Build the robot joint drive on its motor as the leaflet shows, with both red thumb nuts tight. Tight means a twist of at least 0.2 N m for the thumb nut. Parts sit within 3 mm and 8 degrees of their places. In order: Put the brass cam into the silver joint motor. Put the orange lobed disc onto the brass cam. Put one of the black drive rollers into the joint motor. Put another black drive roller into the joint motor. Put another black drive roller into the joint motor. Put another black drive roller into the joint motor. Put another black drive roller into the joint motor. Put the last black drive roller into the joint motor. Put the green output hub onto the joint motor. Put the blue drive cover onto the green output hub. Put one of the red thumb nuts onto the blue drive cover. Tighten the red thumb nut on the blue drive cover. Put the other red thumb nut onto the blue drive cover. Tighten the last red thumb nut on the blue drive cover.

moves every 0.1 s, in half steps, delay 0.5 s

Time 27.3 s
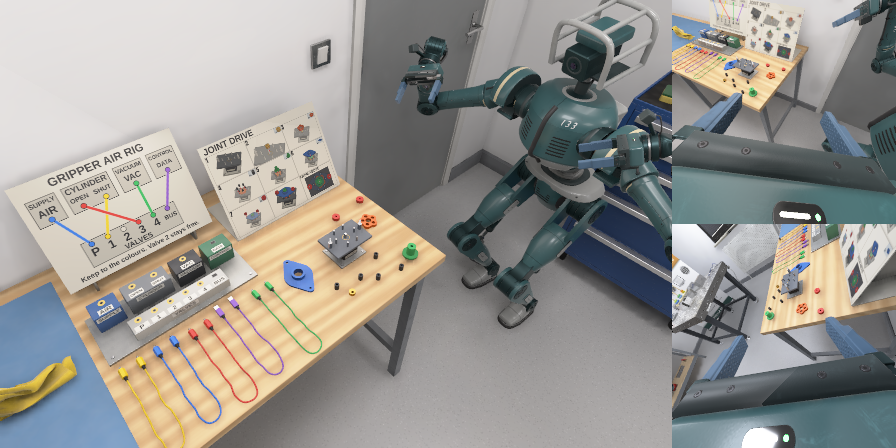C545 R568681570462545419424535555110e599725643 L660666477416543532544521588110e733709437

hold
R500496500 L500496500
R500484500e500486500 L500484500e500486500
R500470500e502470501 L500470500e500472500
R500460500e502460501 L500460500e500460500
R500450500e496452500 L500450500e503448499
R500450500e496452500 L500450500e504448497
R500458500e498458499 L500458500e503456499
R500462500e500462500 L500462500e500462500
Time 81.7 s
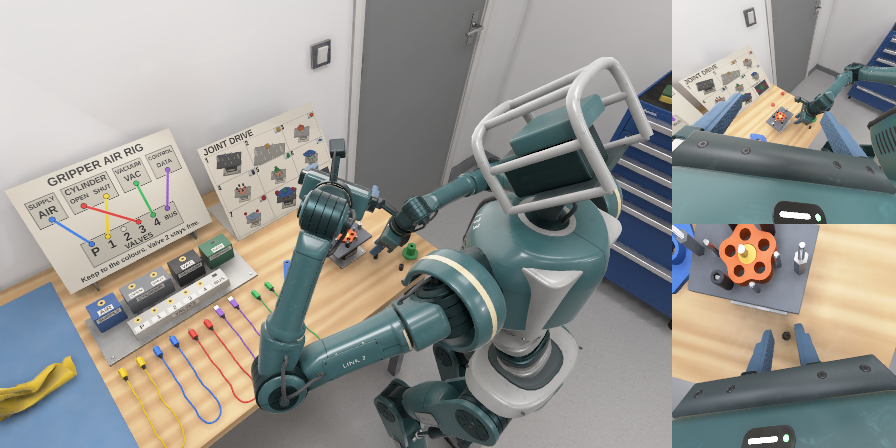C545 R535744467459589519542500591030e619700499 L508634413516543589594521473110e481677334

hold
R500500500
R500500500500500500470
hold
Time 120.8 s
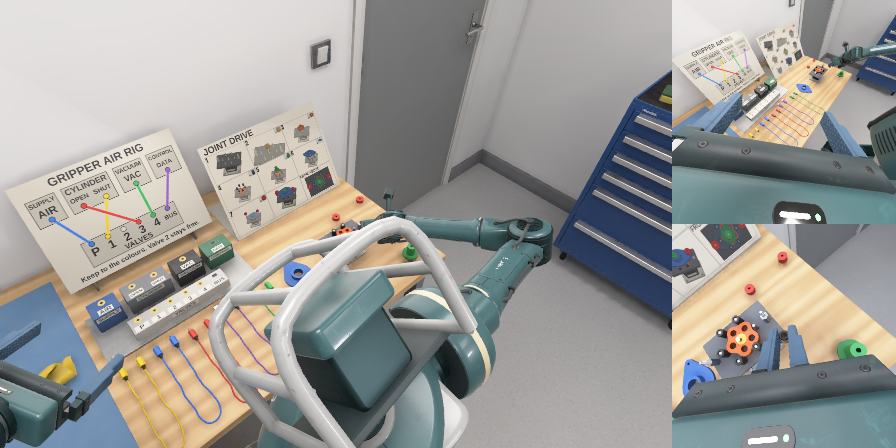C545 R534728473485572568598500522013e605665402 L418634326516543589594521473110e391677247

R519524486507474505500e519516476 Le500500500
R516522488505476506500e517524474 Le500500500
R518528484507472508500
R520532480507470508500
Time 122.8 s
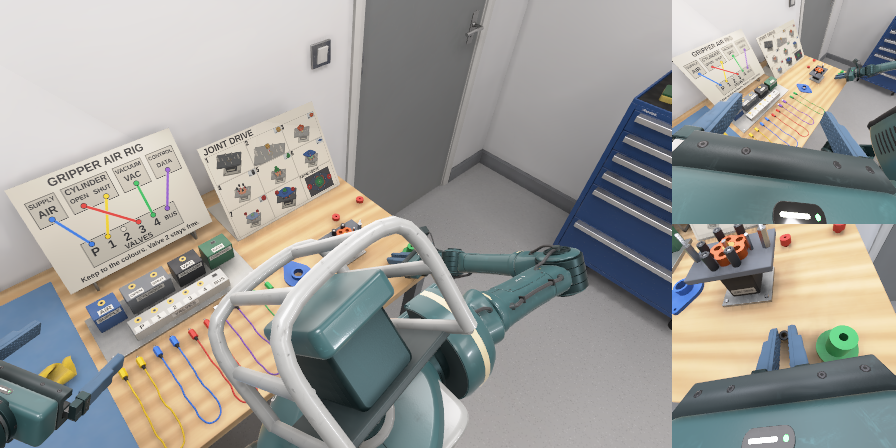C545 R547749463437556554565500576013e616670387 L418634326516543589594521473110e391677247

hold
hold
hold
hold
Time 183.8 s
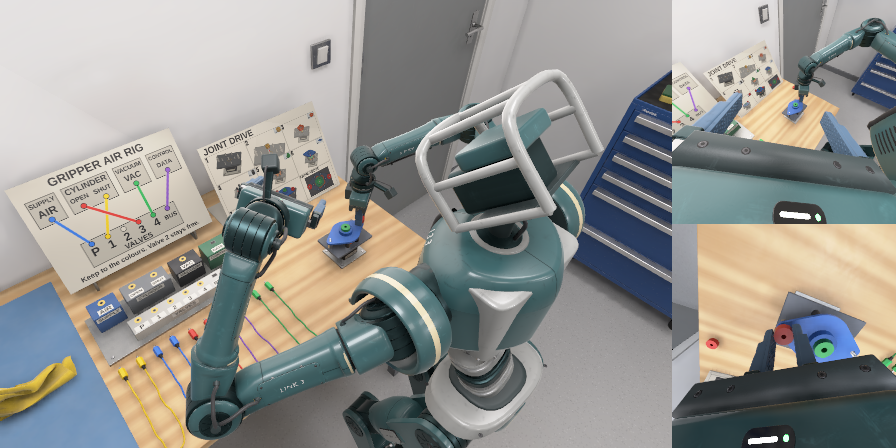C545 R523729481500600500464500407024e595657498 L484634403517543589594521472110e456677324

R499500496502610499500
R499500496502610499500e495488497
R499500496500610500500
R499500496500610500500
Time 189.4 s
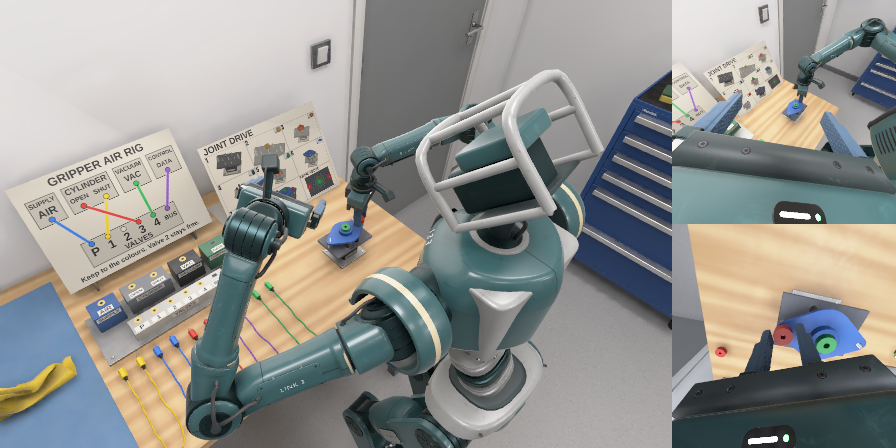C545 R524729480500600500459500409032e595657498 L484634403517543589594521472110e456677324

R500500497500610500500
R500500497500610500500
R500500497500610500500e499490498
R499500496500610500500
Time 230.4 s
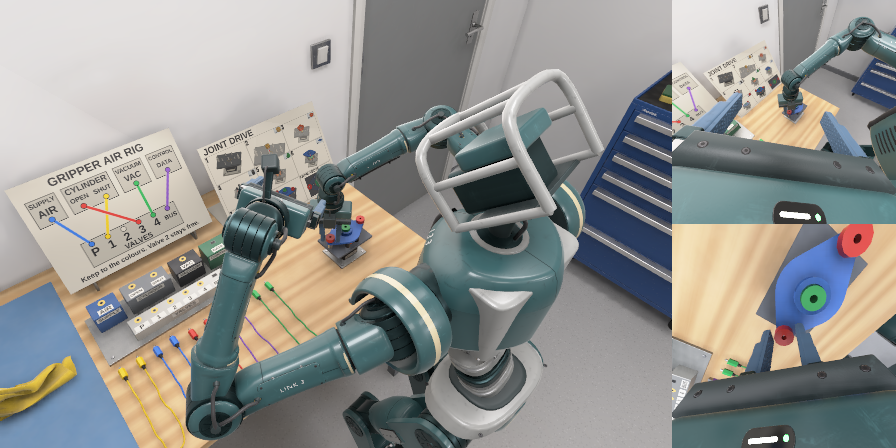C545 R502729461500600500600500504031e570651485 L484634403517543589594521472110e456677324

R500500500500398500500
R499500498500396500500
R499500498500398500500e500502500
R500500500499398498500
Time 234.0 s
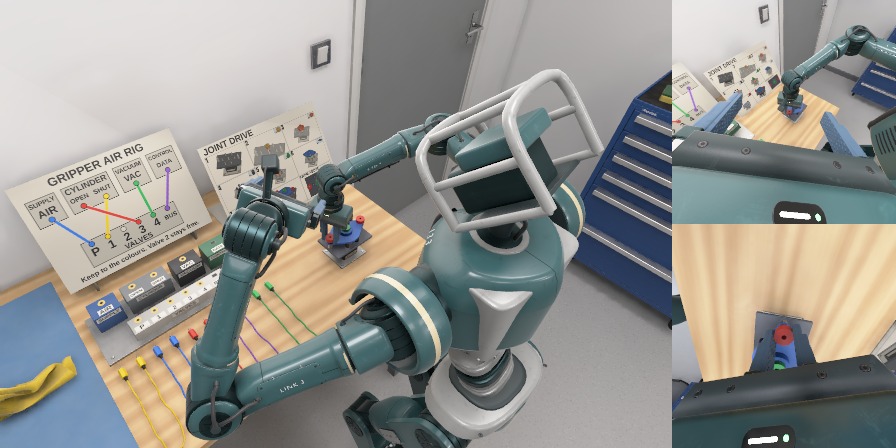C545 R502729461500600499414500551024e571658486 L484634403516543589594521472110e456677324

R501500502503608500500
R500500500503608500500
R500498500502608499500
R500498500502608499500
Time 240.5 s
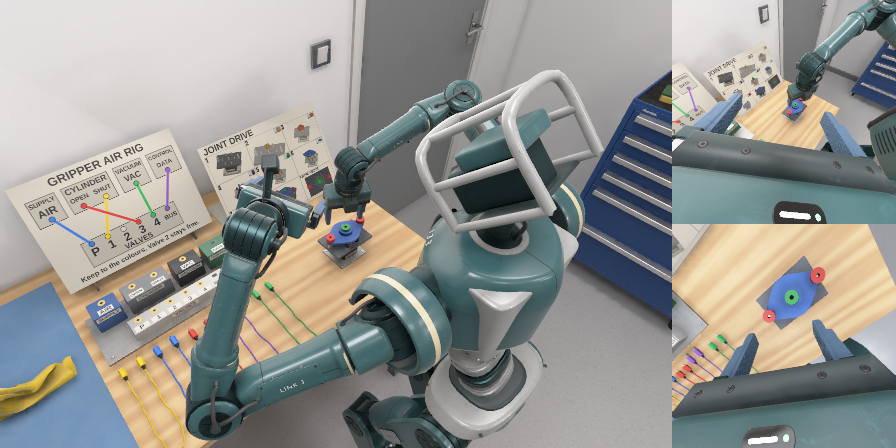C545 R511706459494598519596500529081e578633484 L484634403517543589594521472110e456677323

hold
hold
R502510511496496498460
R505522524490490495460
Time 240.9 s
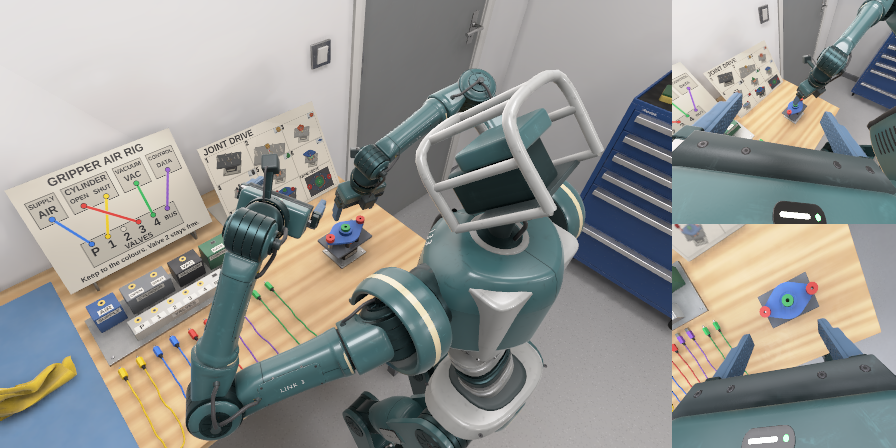C545 R516699458485595528588500547090e584627485 L484634403517543589594521472110e456677323

R510538539485482489460
R512548548483478486460
R515556551481476485467
R515560551481476485500
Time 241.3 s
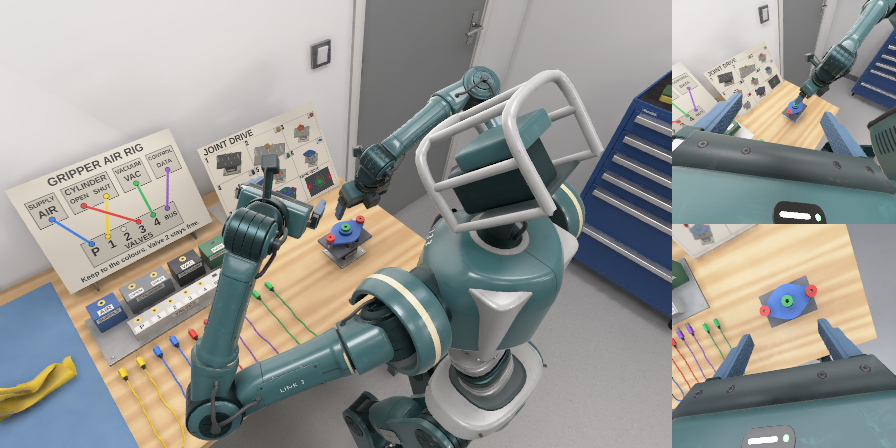C545 R517697458483594530586500552090e586626485 L484634403517543589594521472110e456677323

R515564553484476485500e516546521
R515562551484476485500e507542515
R512554538490482488500
R507542523493488492500
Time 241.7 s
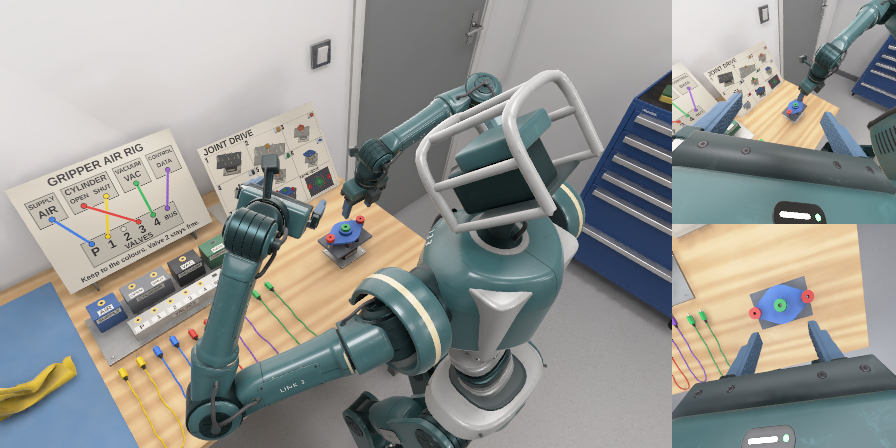C545 R519704466487597518579499562060e591634491 L484634403517543589594521472110e456677323

R504522510
hold
hold
hold
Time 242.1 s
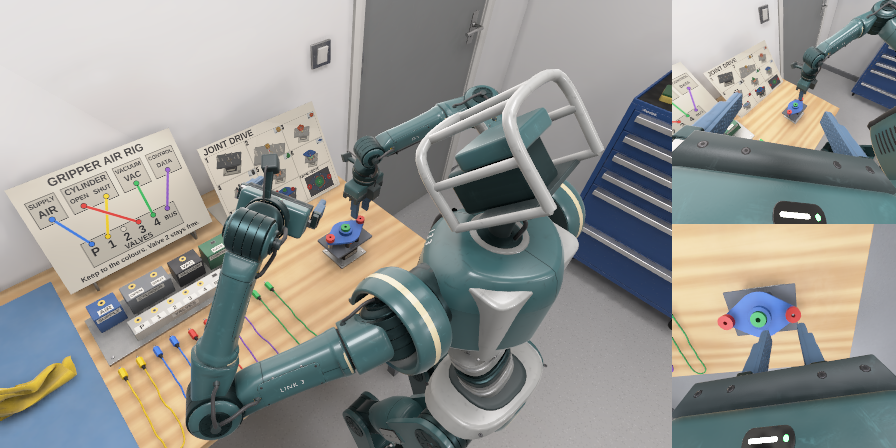C545 R522716476495600505568500574036e595644496 L484634403516543589594521472110e456677323

R498512501
R497524503
R498526501
R500522500
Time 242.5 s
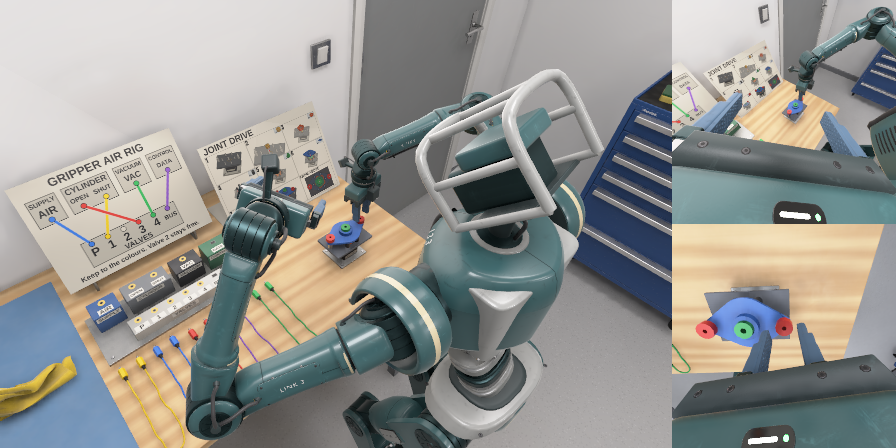C545 R524724480500600500562500579036e595648497 L484634403517543589594521472110e456677323

hold
hold
R498500501
R498500501500500500464
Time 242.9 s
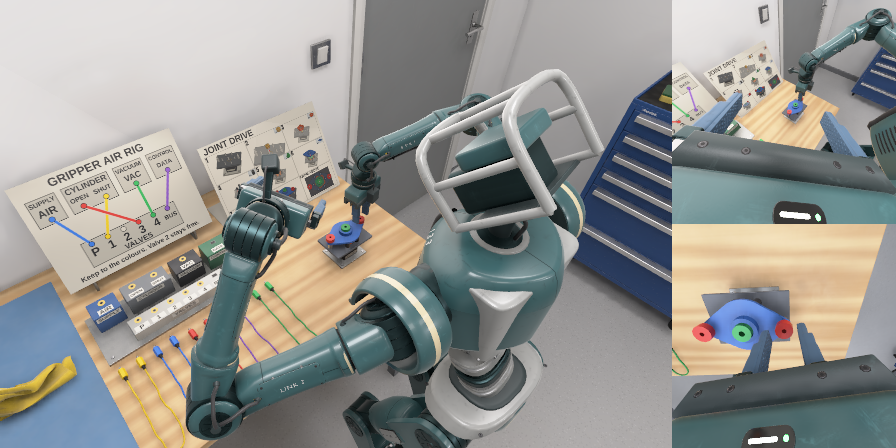C545 R524725480500600500562500579036e594650497 L484634403517543589594521472110e456677323

hold
hold
hold
hold
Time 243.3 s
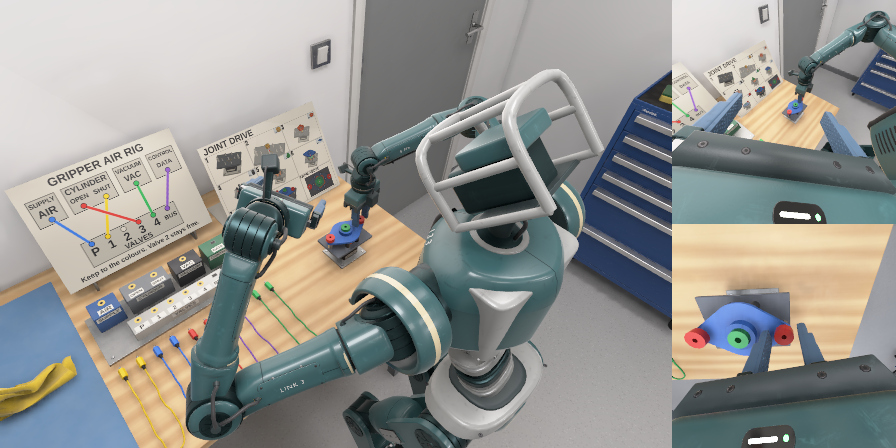C545 R524729480500600500562500579036e593651497 L484634403517543589594521472110e456677323

hold
R500500500502522499500
R500500500502564499500
R500500500500592500500
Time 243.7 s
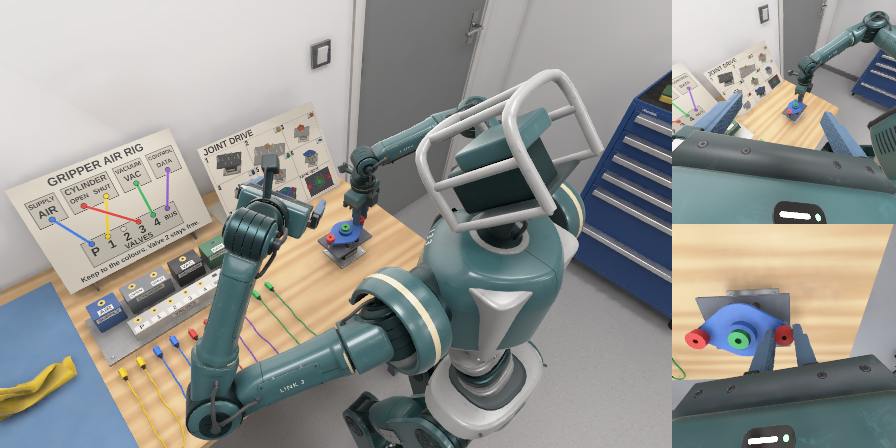C545 R523729481500600500562500579025e593651497 L484634403517543589594521472110e456677323

R499500498500602500500e497488497
R500500497500580500500
R500500497502538499500
R499500498500512500500
R499500498500504500500
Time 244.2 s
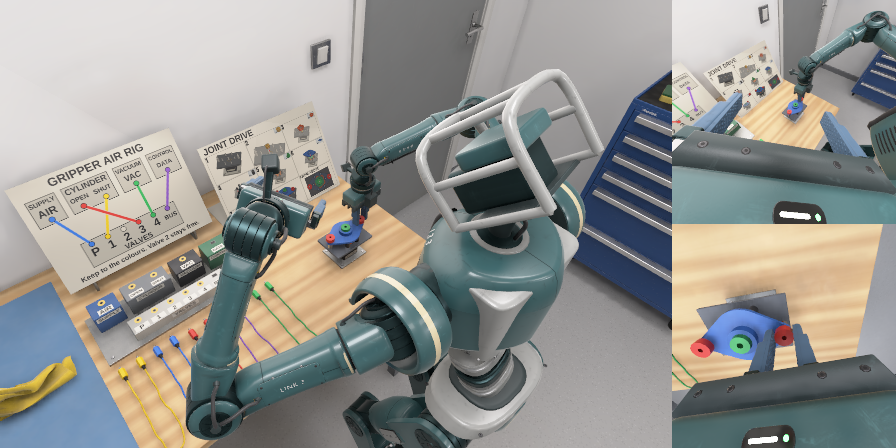C545 R523729481500600500571500570025e593651497 L484634403517543589594521472110e456677323

hold
hold
R499500498500536500500
R499500498500566500500
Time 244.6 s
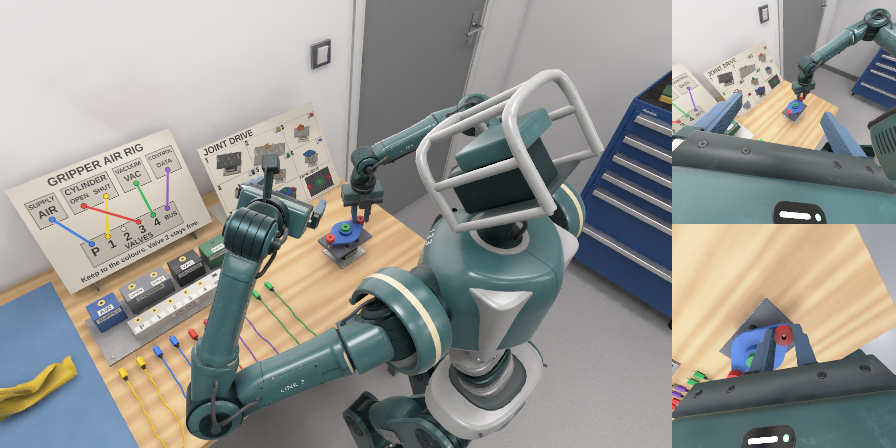C545 R524729480500600500599500515025e593649496 L484634403517543589594521472110e456677323

R498500501500548500500
R498500501500518500500
hold
hold
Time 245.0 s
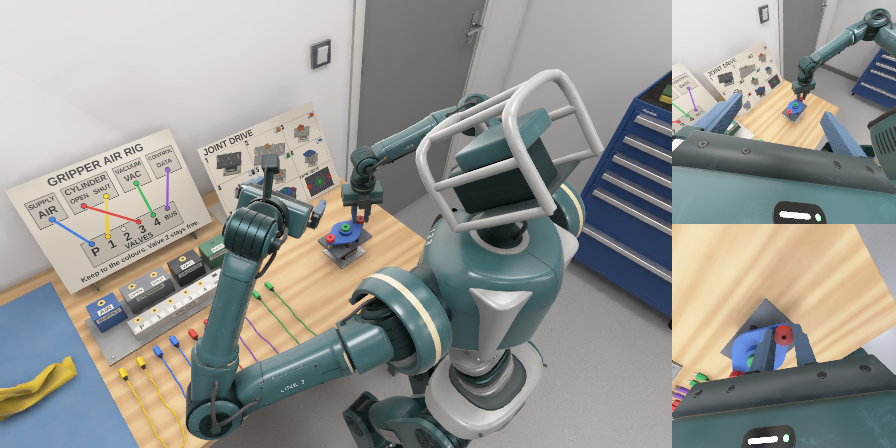C545 R524729480500600500599500514025e593649496 L484634403517543589594521472110e456677323

R498500501501500502510
hold
hold
R500500500
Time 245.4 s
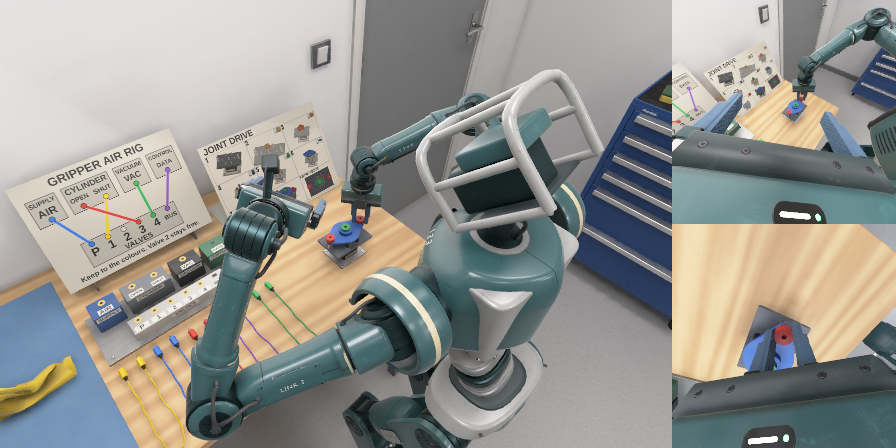C545 R524729480500600500598500482025e592649496 L484634403517543589594521472110e456677323

hold
hold
R500480500
R497462497500496500500
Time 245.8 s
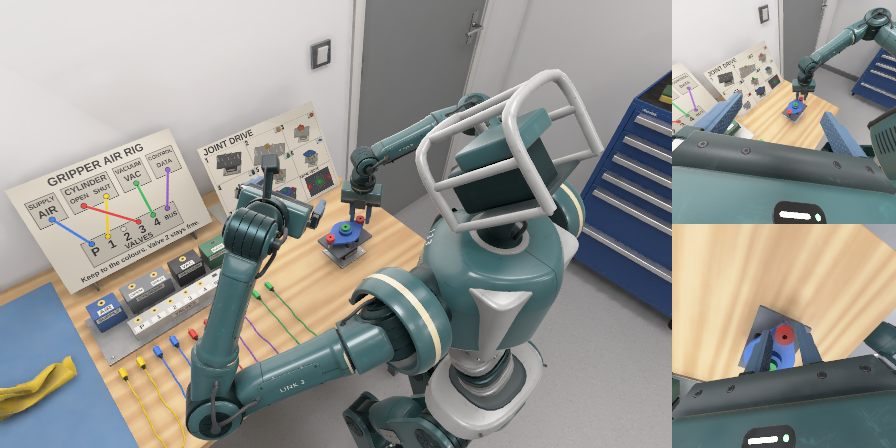C545 R523729481500600500598500482035e593649496 L484634403517543589594521472110e456677323

R489462491500486500500
R483474483499474498500
R477488480499468498500
R476494478500466500500
R476496478500466500500
R476496478500466500500
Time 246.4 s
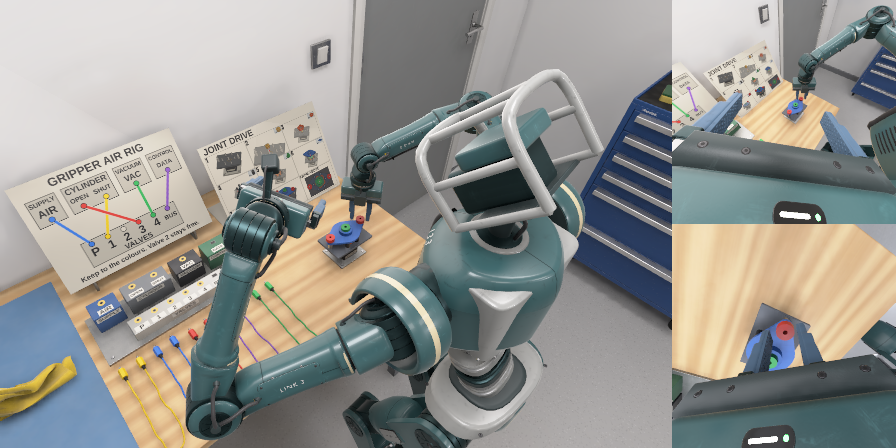C545 R523725480500600500599501483035e593647496 L484634403517543589594521472110e456677323

R478498477500466500500
R476496478500466500500
R477498480500466500500
R479500479500468500500
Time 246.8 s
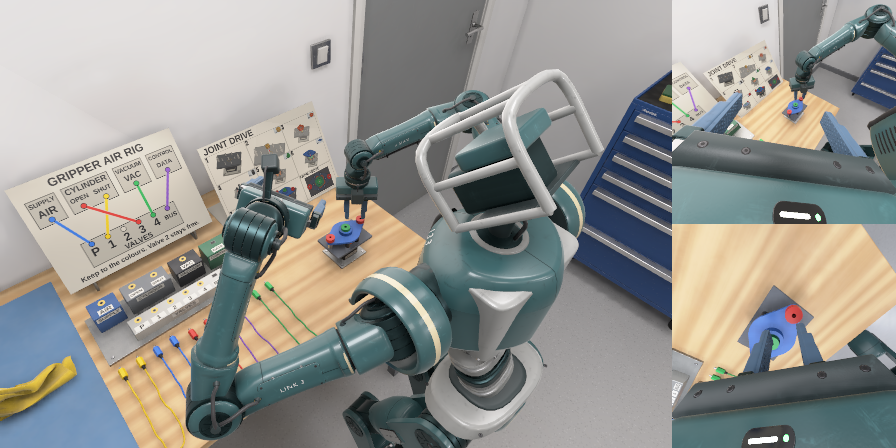C545 R519721476500600500600500506035e589646494 L484634403517543589594521472110e456677323

R476500478500468500500
R476500478500466500500
R476502478500466500500
R477504480498466501500e477502486
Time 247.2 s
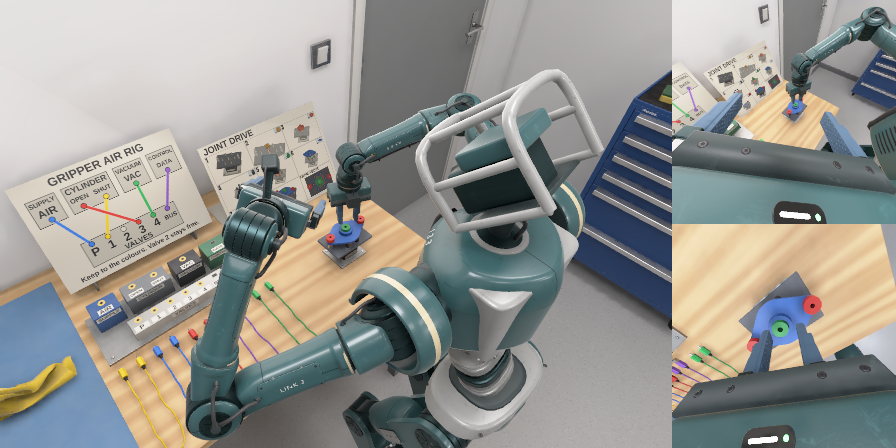C545 R514721472500600500596500528035e583647492 L484634403517543589594521472110e456677323

R477504480498468501500
R479504479500470500500
R484510485500476500500
R489514491501484502500
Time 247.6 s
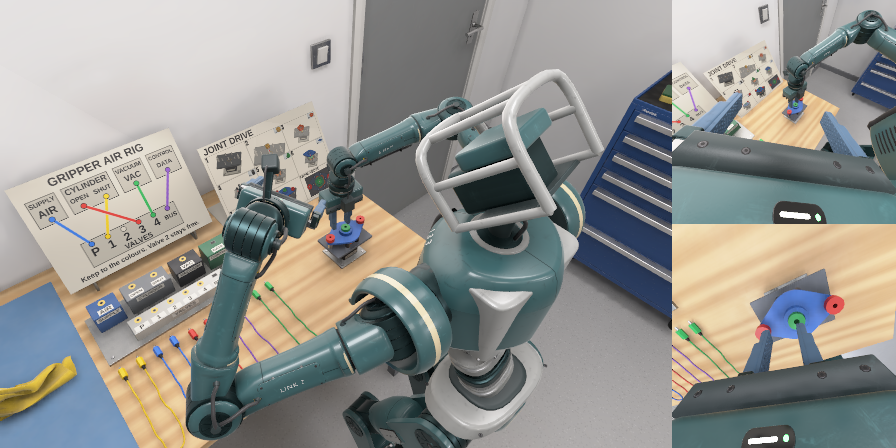C545 R509720467500600500586500552035e578648489 L484634403516543589594521472110e456677323

R495510497501492502500
R499502498
hold
hold
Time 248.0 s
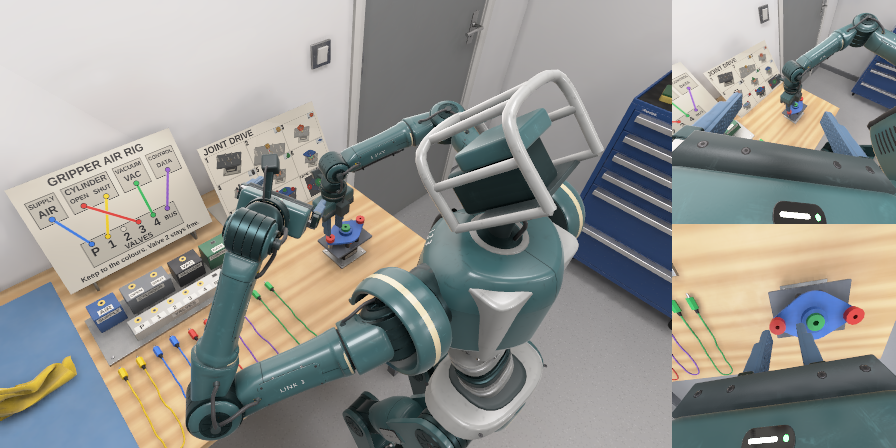C545 R503721462500600500568500574035e572649486 L484634403517543589594521472110e456677323

R500514500
R502526499
R502530499
R502524499
R500514500
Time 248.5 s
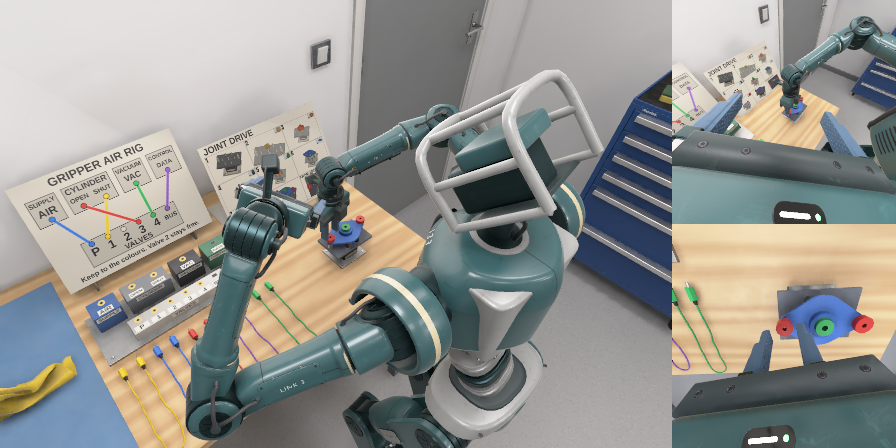C545 R502723461500600500562500579035e571651485 L484634403516543589594521472110e456677323

hold
hold
R500500500500500500465
hold
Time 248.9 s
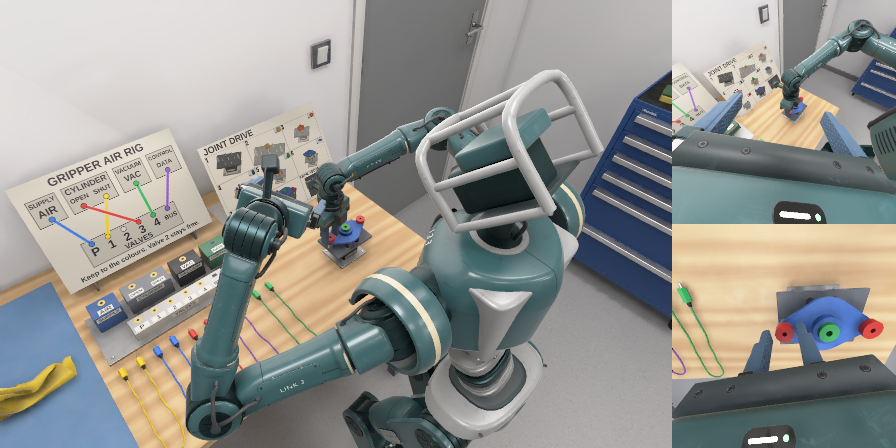C545 R502727461500600500562500579035e570653485 L484634403517543589594521472110e456677323

hold
hold
R499500498500506500500
R499500498500542500500
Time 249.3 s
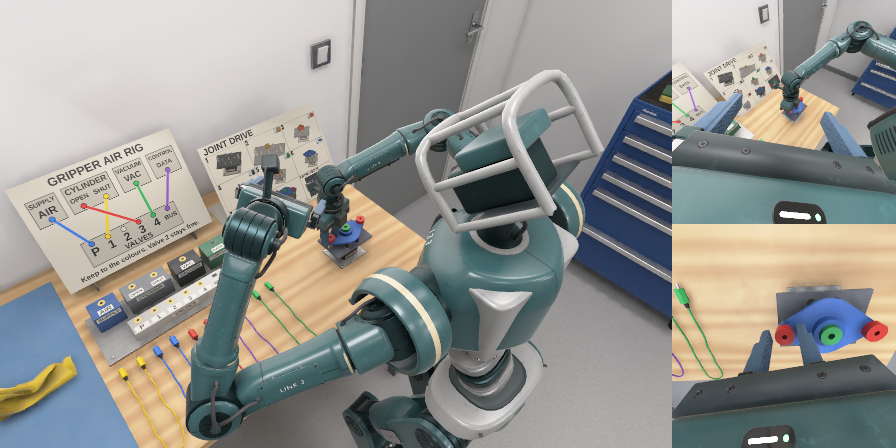C545 R502729461500600500562500579034e570654485 L484634403517543589594521472110e456677323

R500500500498582501500
R500498500498600501500
R500498500500596500500
R500498500502560499500
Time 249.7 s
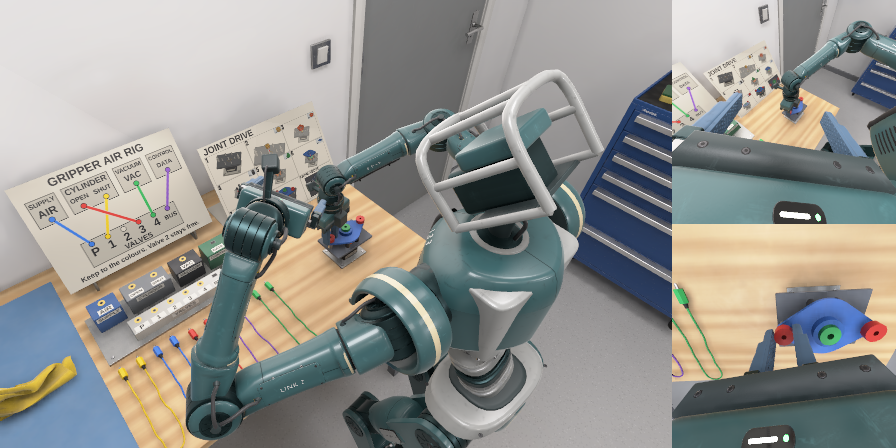C545 R502729461500600501562500578025e570654485 L484634403517543589594521472110e456677323

hold
R500500500500506500500
hold
hold
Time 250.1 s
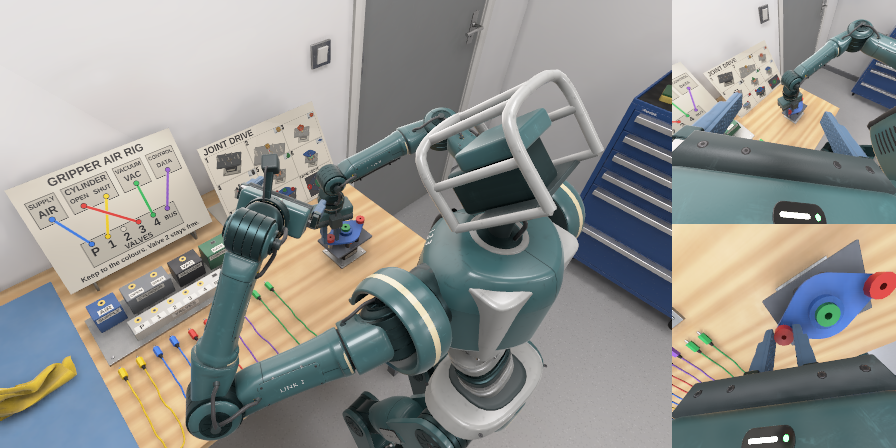C545 R502729461500600499595500532025e570653485 L484634403517543589594521472110e456677323

R500500500500502500510
R500500500500502500509
hold
hold
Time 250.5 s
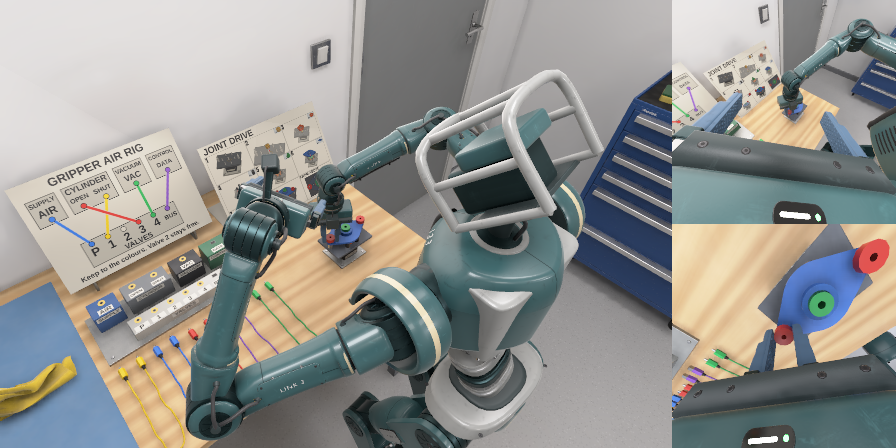C545 R502729461500600500599500514025e570652485 L484634403517543589594521472110e456677323

hold
hold
R500476500
R500452500500498500500
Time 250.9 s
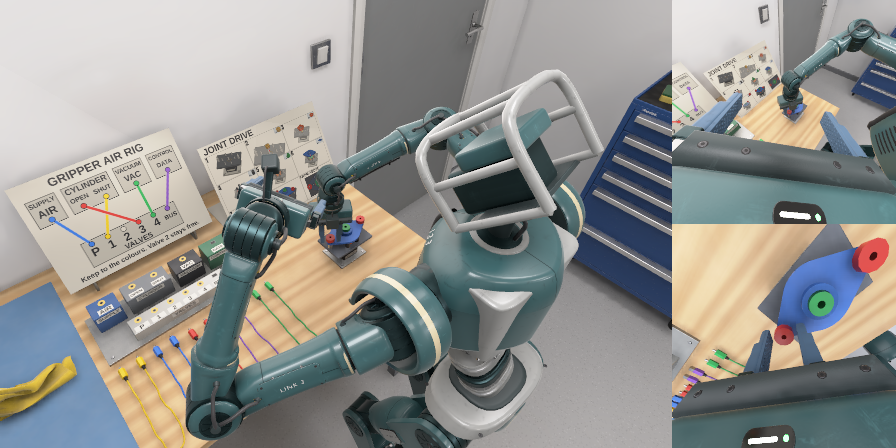C545 R502729461500600500599500513034e570652485 L484634403517543589594521472110e456677323

R507438499504492502500
R514436498510484502540
R520444496514476504540
R527456495515472503540
R527462495517470504540e523456499
R526462493517468507537
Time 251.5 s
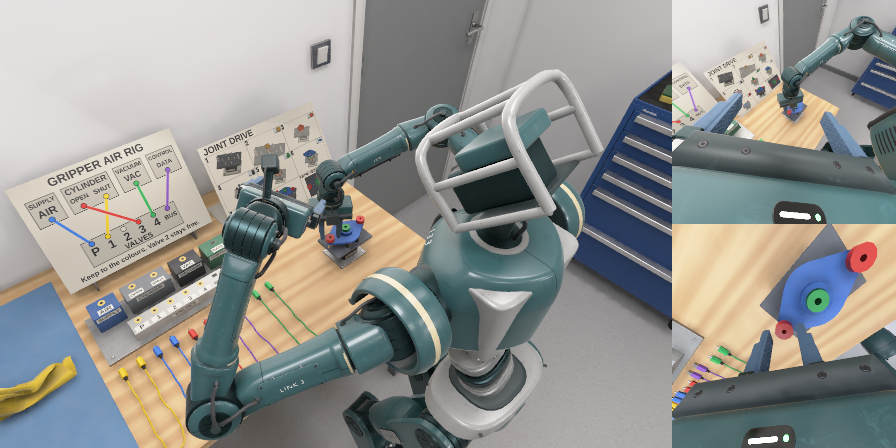C545 R502724461500600500599500514034e571650485 L484634403517543589594521472110e456677323

R526462493515468508500
R526464493515470508500
R526464493515470508500
R523464493512472508500
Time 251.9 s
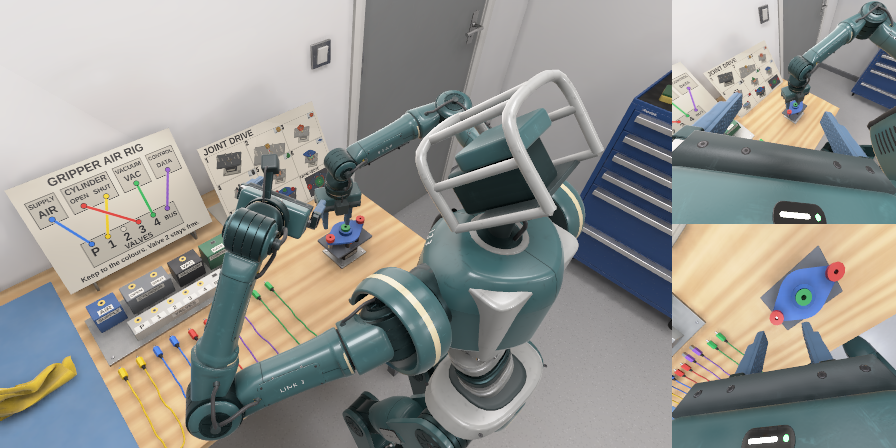C545 R506713460497600508596501527049e575641485 L484634403517543589594521472110e456677323

R519470494509478508500
R513480497507484505500
R506490498504490502500
hold
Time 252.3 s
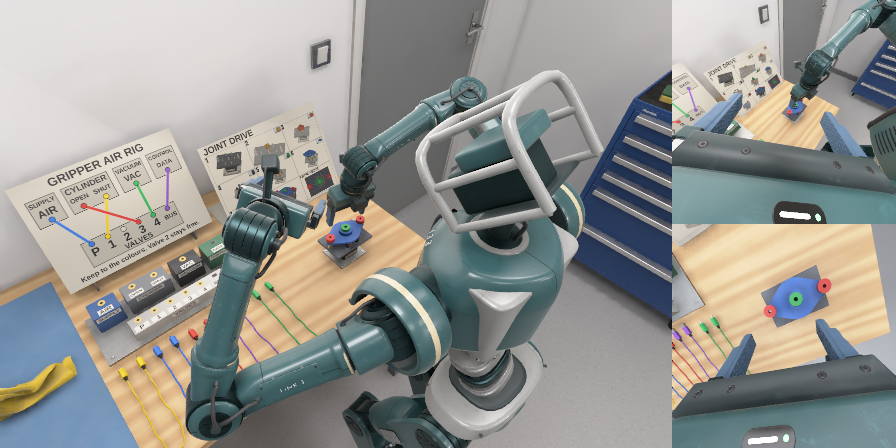C545 R512704459487597520585501552089e581632486 L484634403517543589594521472110e456677323

R500500500
hold
hold
hold
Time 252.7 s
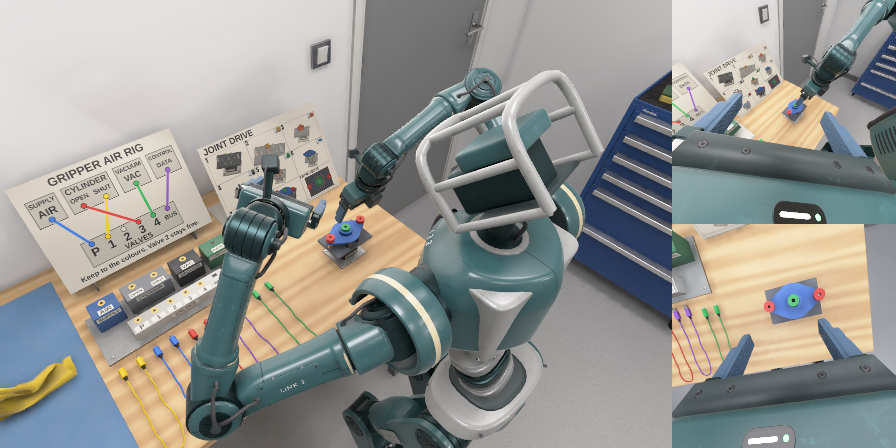C545 R516698457478594525576500565090e588628487 L484634403517543589594521472110e456677323

hold
hold
hold
hold
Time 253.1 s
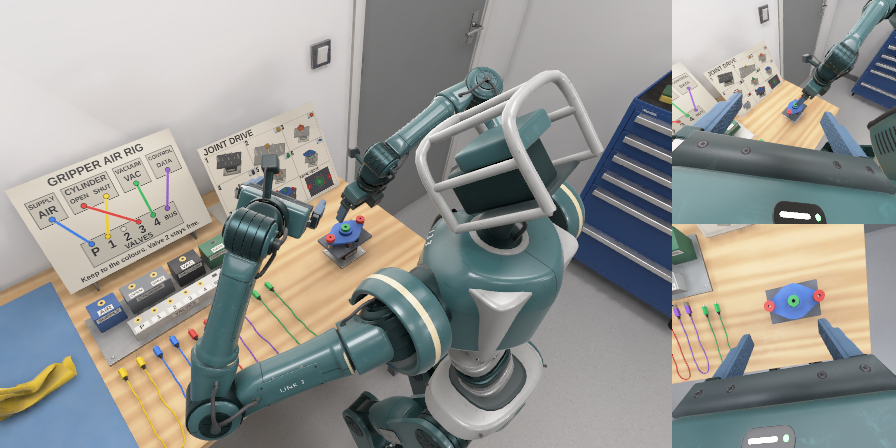C545 R517697457477594526574500567090e588627487 L484634403517543589594521472110e456677323

hold
hold
hold
hold
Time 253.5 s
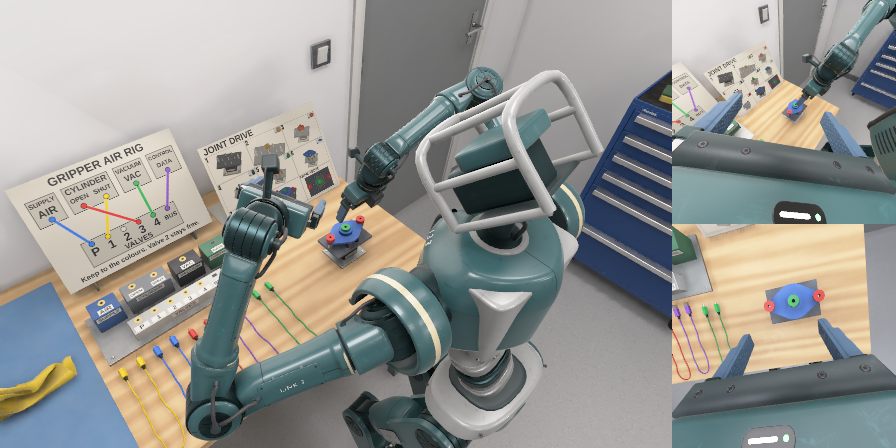C545 R517697457477594525574500567090e588627487 L484634403517543589594521472110e456677323

done
